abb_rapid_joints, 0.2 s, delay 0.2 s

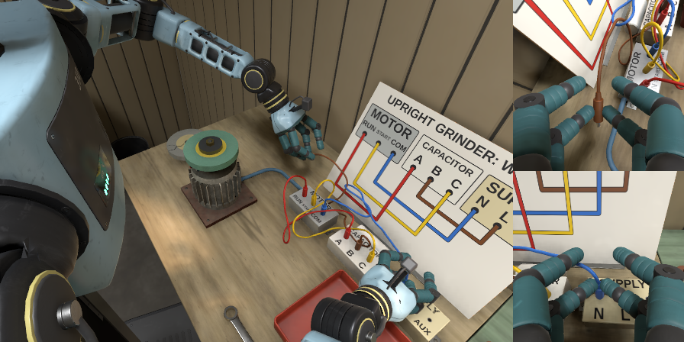R joints 3 37 -30 105 0 -26 127, 561 -176 899, 87 28 -41, 30 -95 -1, 29, tips 19 -23 131, 19 23 131, -19 9 127, -19 -8 127. L joints 64 63 -90 103 86 -29 67, 524 173 918, 41 -54 -73, -83 -56 -6, 26, tips 19 21 131, 19 -21 131, -19 -12 131, -19 11 131. Torso joints 764. Base. Camera 216 -342 1453, 22 66 -72, 95 -33 -2
T_ROB_R: MoveAbsJ [3.0,37.2,-30.3,105.2,0.1,-26.4,127.4], vmax, fine, tool0;
T_ROB_R: g_MoveTo 29.1;
T_ROB_R: Set_thumb [18.6,-22.7,131.0];
T_ROB_R: Set_index [18.6,22.7,131.4];
T_ROB_R: Set_middle [-18.6,9.0,127.3];
T_ROB_R: Set_ring [-18.6,-8.2,127.5];
T_ROB_L: MoveAbsJ [64.4,62.8,-89.8,103.3,85.9,-29.2,66.8], vmax, fine, tool0;
T_ROB_L: g_MoveTo 25.9;
T_ROB_L: Set_thumb [18.7,21.1,131.3];
T_ROB_L: Set_index [18.6,-20.9,131.2];
T_ROB_L: Set_middle [-18.6,-11.6,131.3];
T_ROB_L: Set_ring [-18.6,11.5,131.4];
Set_torso [763.5];
Set_base [0.0,0.0,0.0];

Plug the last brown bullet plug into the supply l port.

T_ROB_R: MoveAbsJ [3.1,36.0,-30.5,102.8,-0.5,-24.8,127.1], vmax, fine, tool0;
T_ROB_R: g_MoveTo 29.5;
T_ROB_R: Set_index [18.6,23.3,131.3];
T_ROB_R: Set_middle [-18.6,-5.0,119.8];
T_ROB_R: Set_ring [-18.6,5.8,119.9];
T_ROB_L: MoveAbsJ [64.5,62.6,-89.8,103.0,86.1,-29.3,66.7], vmax, fine, tool0;
T_ROB_L: g_MoveTo 25.5;
T_ROB_L: Set_thumb [18.7,21.4,131.2];
T_ROB_L: Set_index [18.6,-20.6,131.3];
T_ROB_L: Set_middle [-18.6,-0.2,126.9];
T_ROB_L: Set_ring [-18.6,0.1,127.0];
Set_base [-0.1,-0.2,0.0];
